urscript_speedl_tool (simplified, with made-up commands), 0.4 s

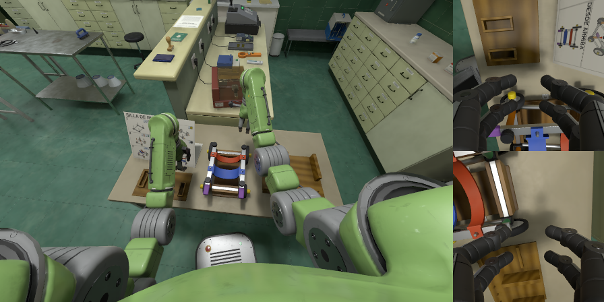R 97 574 534, 0 100 0, 26 0 97, 42, tips 19 -29 146, 18 29 146, -18 29 146, -18 -29 146. L -207 624 350, 0 100 0, 20 0 98, 29, tips 19 22 147, 18 -23 147, -18 -22 146, -18 23 147. Base. Head -8 56. Camera 812, 0 83 56, 100 0 0

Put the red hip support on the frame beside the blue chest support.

right: speedl(in_tool([-0.004, 0.009, -0.006, 0.00, 0.00, 0.01]), a=5)
right: rq_move(171)
right: set_thumb([0.000, 0.000, 0.000])
right: set_index([0.000, 0.000, 0.000])
right: set_middle([0.000, 0.000, 0.000])
right: set_ring([0.000, 0.000, 0.000])
left: speedl(in_tool([0.000, 0.000, 0.000, 0.00, 0.00, 0.00]), a=5)
left: rq_move(197)
left: set_thumb([0.000, 0.000, 0.000])
left: set_index([0.000, 0.000, 0.000])
left: set_middle([0.000, 0.000, 0.000])
left: set_ring([0.000, 0.000, 0.000])
set_base([0.000, 0.000, 0.000])
set_head([0.00, 0.00])
